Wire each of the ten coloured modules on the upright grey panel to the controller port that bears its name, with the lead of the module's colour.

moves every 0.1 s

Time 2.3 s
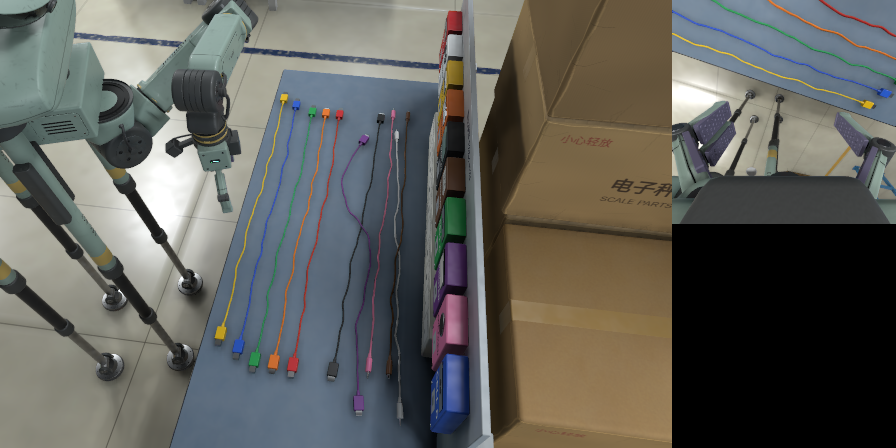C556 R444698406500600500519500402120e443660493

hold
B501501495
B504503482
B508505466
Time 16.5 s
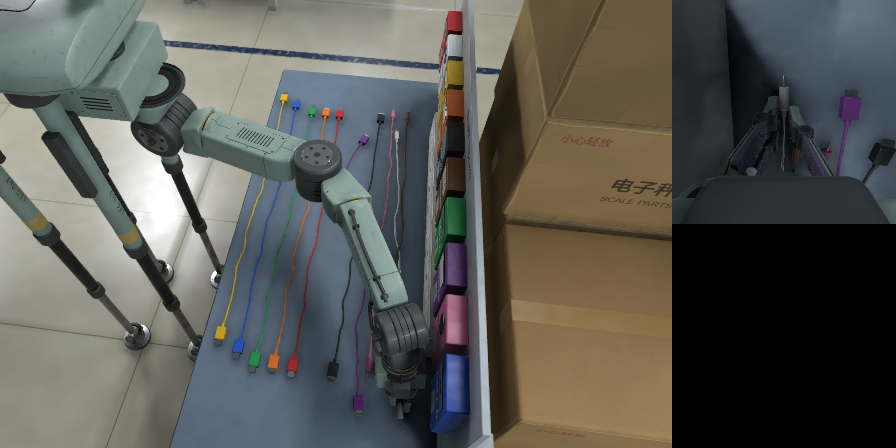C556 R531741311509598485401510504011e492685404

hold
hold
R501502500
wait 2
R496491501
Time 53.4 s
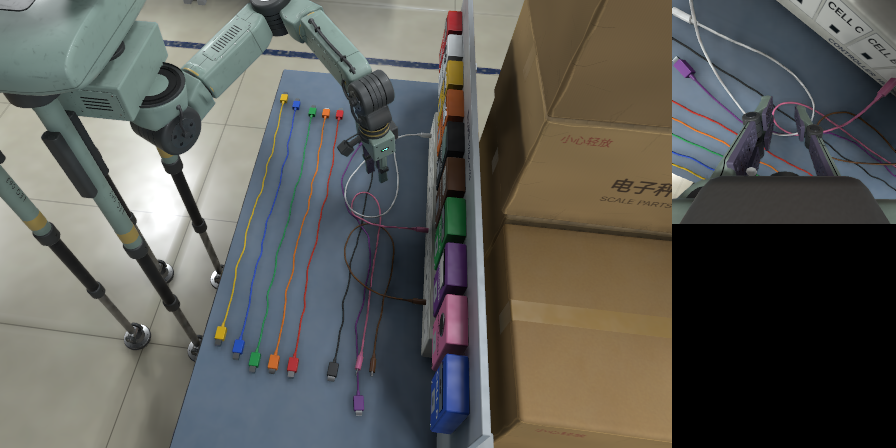C556 R526720435514599507542500409028e465662507

R491504546501482500500
R490504546500482500500e470500520
R491503546500482500500e469498518
R491503543501482500500e472499515
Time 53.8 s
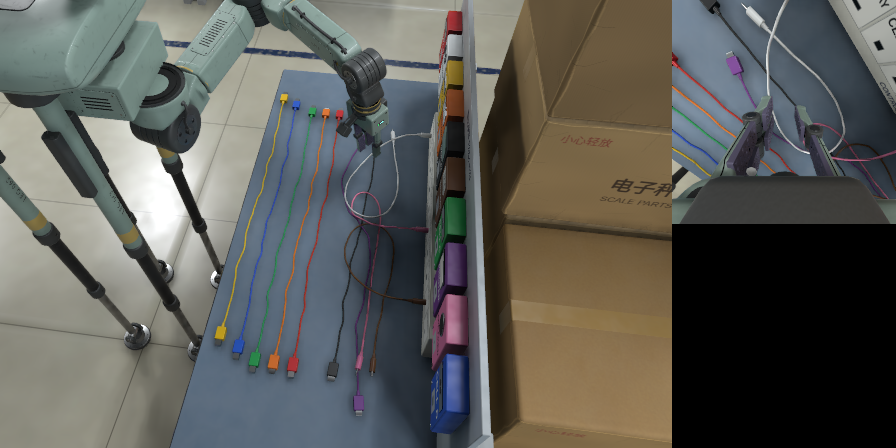C556 R522721455512599510566500425028e452662516

R491505542501482500500e474500513
R492508539501482500500
R494515533501483500500
R495522525501484499500
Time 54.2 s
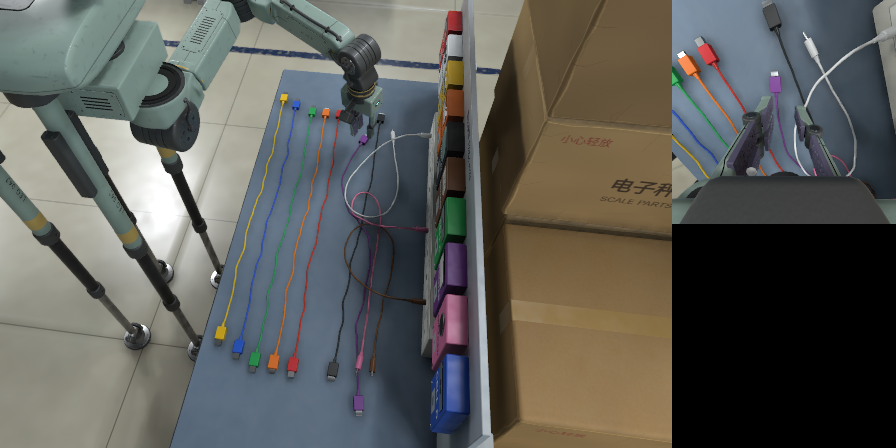C556 R518725475508599514585500448028e442664521

R497524514501489499500
R499522504500494500500e501507501
R500512499
R500503500
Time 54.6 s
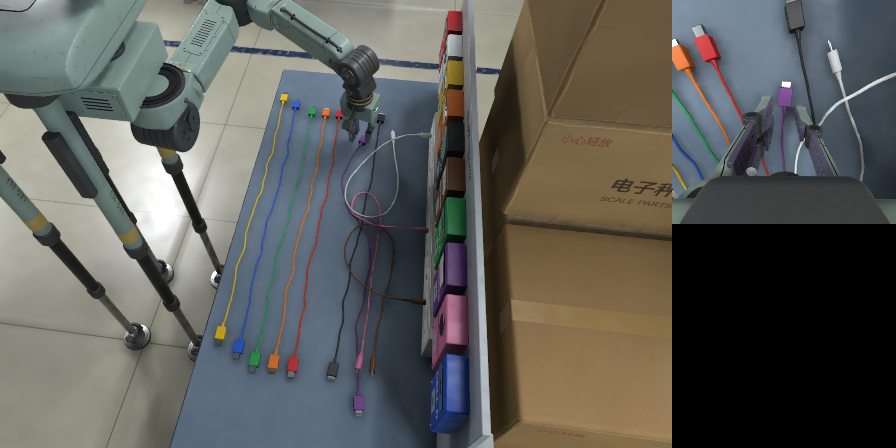C556 R518734478507599515591500458028e441667523

hold
R500500500
hold
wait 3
R500504500500502500500
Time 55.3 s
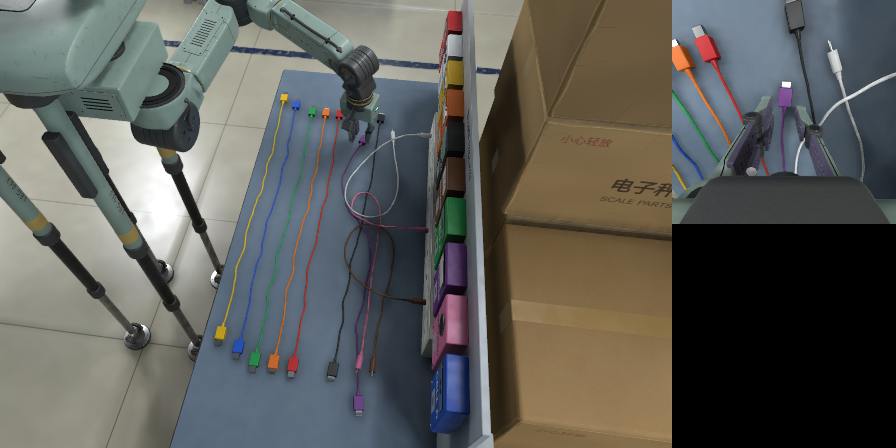C556 R518734478507599515591500458028e441667523

R500508499500505500500
R500510499500505500500
R500509500500504500500
R500509500
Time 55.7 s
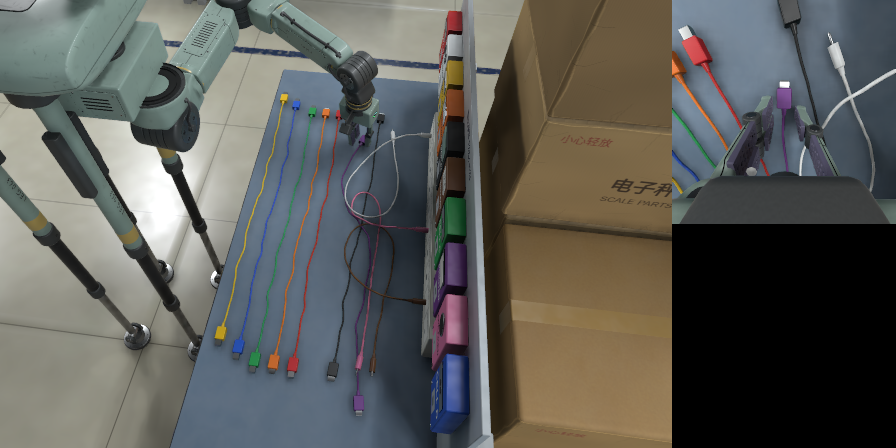C556 R518737478508599515588500453028e441669523

R500509500
R500506500
hold
R500501500501500500472
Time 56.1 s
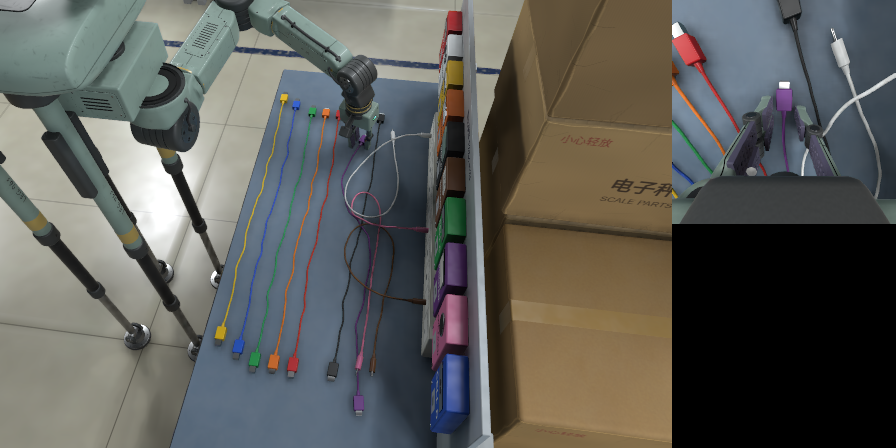C556 R517740478508599515587500452028e441671524

hold
hold
hold
hold
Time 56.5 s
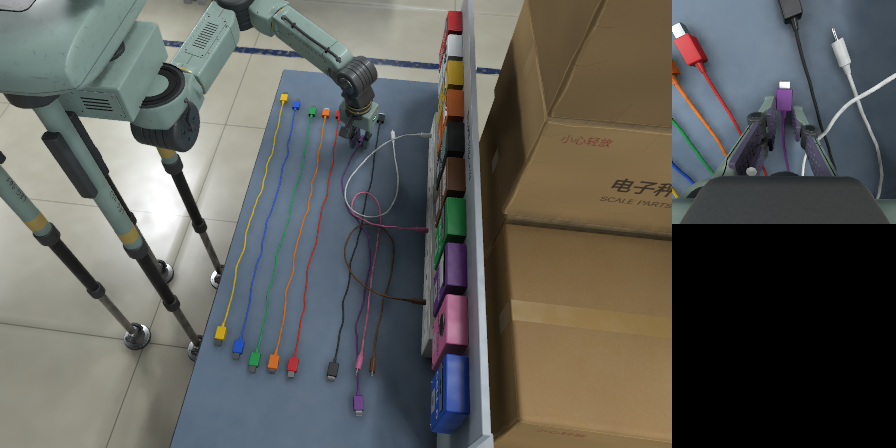C556 R517740478508598516587501452020e442670523

hold
hold
hold
R500490498499501499500
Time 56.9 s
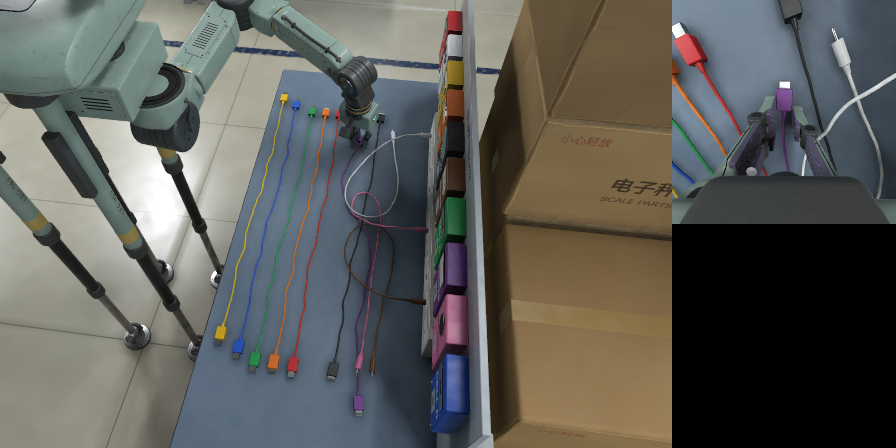C556 R517740478508598516587501452019e442670523

R498478495499503499500
R490471488500508500500e494483498
R483470478500514500500
R481475470500517500500
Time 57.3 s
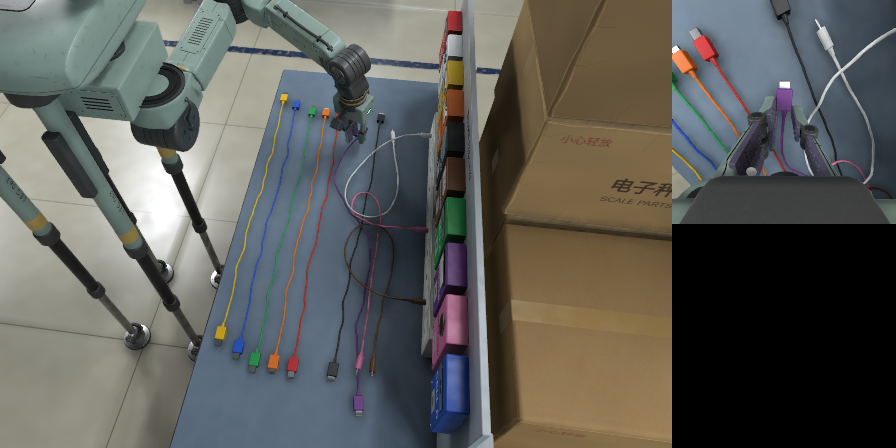C556 R514730474510598515583500444019e439665523

R480481465500517501500
R480488461500518501500e508493495
R481493458500518501500e512493494
R482497457500518501500e517496493
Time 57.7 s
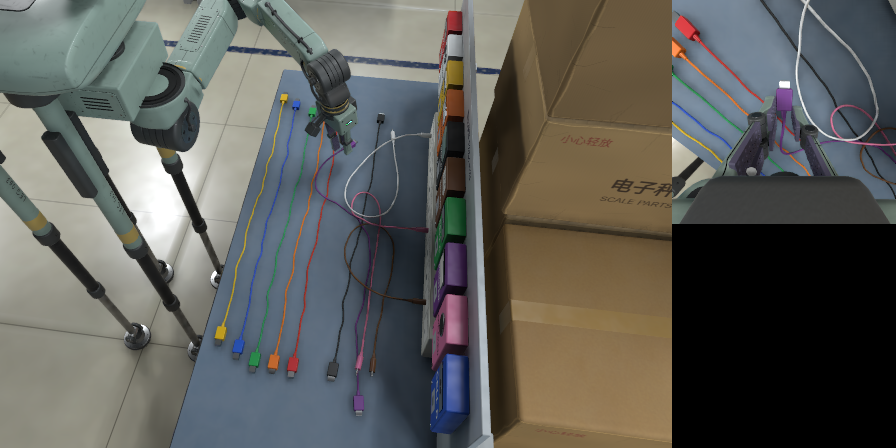C556 R505723458514598512565500424019e442661521

R482499456499518500500e521499490
R481499455499518500500e523497488
R481499454499518500500e526496485
R482499455500518501500
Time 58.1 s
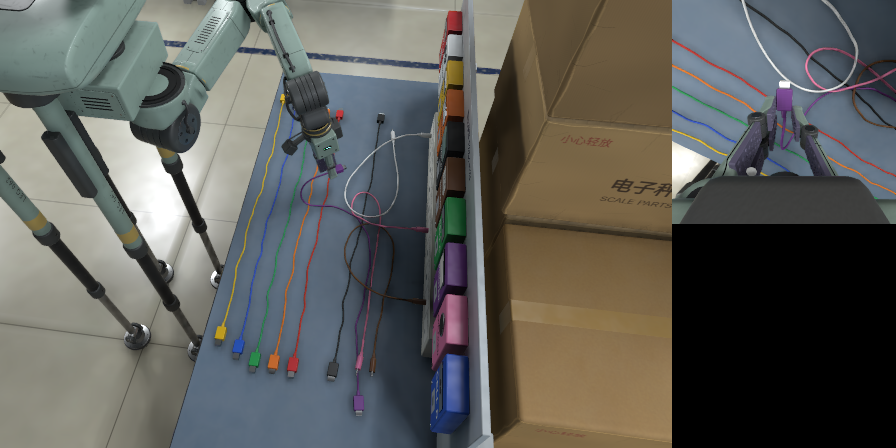C556 R496722436517598507538500408019e452659515

R484499455500518501500
R487499455499517500500
R490499453499515500500e535494469
R494499450499512500500e541501461
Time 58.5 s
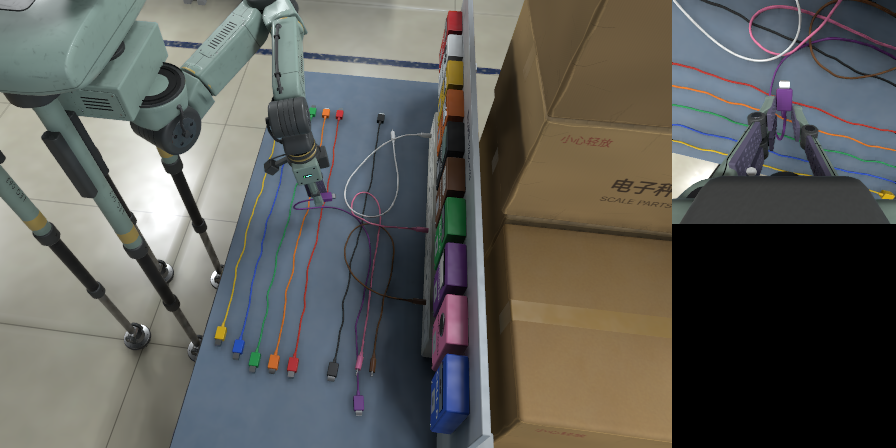C556 R490722416518598503513501401019e467657503

R499499448499509500500e545512456
R502499448500508500500e540507453
R503499448500508500500e532498451
R503499447499508500500e526495451
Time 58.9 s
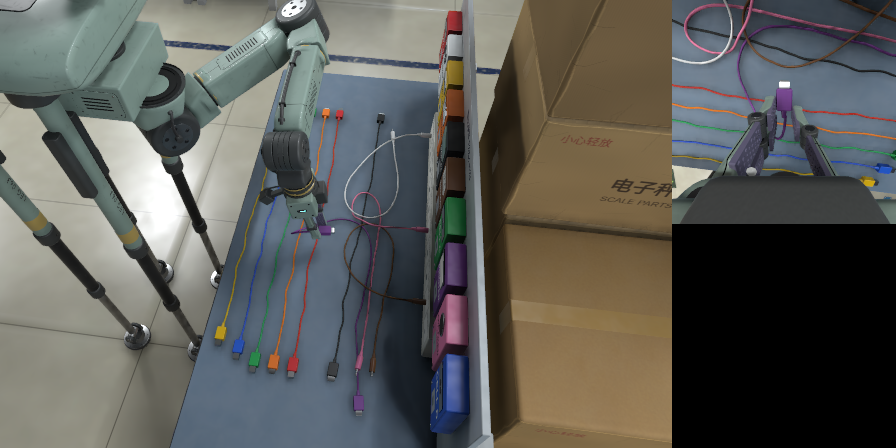C556 R490721396517598501502501400019e484659482

R505499448499507500500
R510499450499507500500
R515500451499508500500
R523501454
